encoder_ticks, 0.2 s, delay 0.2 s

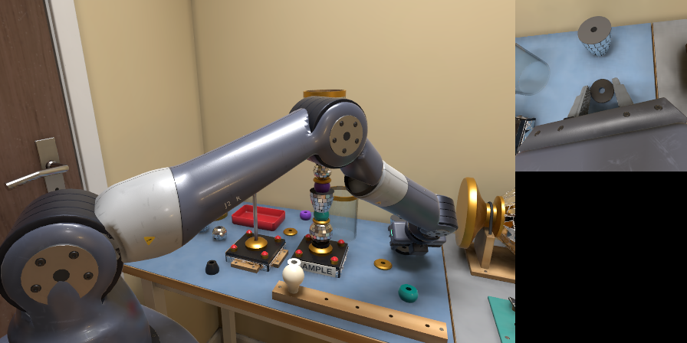R joints 38 79 42 55 46 87, 705 -329 16, 67 24 -71, 34 -94 1, 43. Torso joints 461. Base. Camera -122 -348 458, 84 45 -29, 46 -89 -4
2475,2950,2520,2677,2573,3038,43,461,0,0,2048

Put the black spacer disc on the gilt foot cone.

2483,2847,2646,2690,2591,2986,36,461,0,0,2048
